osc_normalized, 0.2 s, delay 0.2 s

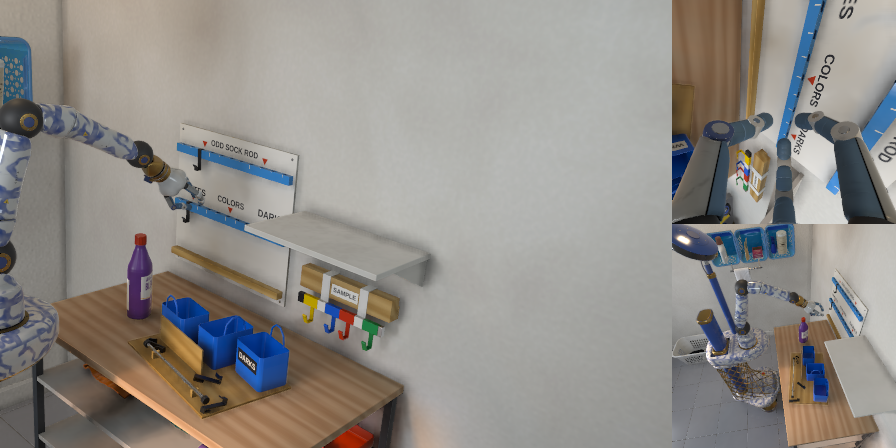R 645 -42 1190, 77 -2 -63, 60 -32 74, 30, tips 0 -23 146, 20 12 147, -20 12 147. Base. Camera -630 -1523 1759, 77 57 -30, 62 -78 11

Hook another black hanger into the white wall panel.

[-0.142, -0.205, -0.154, 0.308, 0.167, -0.304, 0.57, 0.000, 0.000, 0.000, 0.000, 0.000, 0.000, 0.000, 0.000, 0.000, 0.000, 0.000, 0.000]
